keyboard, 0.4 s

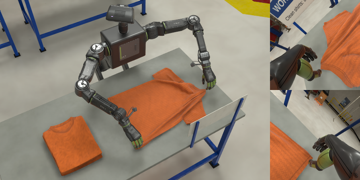R -8 1658 963, 9 99 -10, 68 -14 -72, 39, tips 15 20 124, 21 74 125, 4 74 125, -13 74 122, -28 76 110. L 493 1660 1425, 0 100 0, -39 0 92, 39, tips 15 -20 124, 21 -74 125, 4 -74 125, -13 -74 121, -28 -76 110. Base. Camera 1721, -1 77 64, 100 1 0

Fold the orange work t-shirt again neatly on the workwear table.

R> a20 r35 w35 i2 q9 j3 z2 index 0 1 0 middle 0 1 0 little 0 1 0 L> a35 r34 s14 q3 z2 index 0 -1 0 middle 0 -1 0 ring 0 -1 0 little 0 -1 0
